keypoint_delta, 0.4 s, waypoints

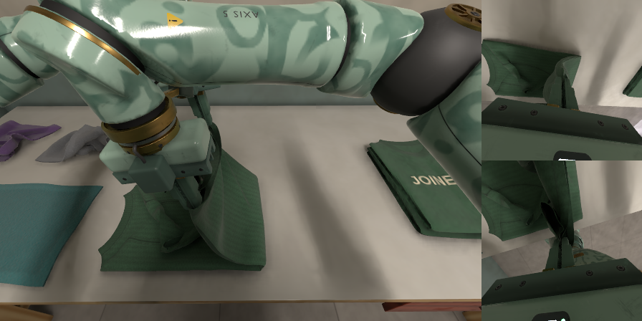R -73 254 172, 18 98 -1, 98 -18 -1, 3. L -78 251 379, 19 98 0, 98 -19 2, 4. Base. Head 0 45. Camera 1291, 0 71 71, 100 0 0

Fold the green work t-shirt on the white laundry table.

R501500499503499501495500501 L501499499495502501504500501 B501576500 E500501
